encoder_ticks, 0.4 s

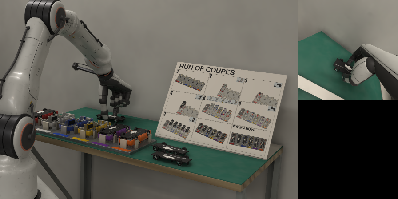R joints -41 26 91 -23 31 14, 598 467 14, 1 1 -100, 86 50 1, 24, tips 21 35 176, 22 100 178, 9 61 96, -14 58 85, -30 57 77. Torso joints 346. Base. Camera -260 -1224 497, 51 83 -21, 86 -51 5
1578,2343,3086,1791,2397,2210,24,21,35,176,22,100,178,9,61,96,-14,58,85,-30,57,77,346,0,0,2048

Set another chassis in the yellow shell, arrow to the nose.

1611,2283,3088,1983,2450,1889,10,22,49,173,24,86,175,9,62,92,-14,59,81,-30,59,72,346,0,0,2048
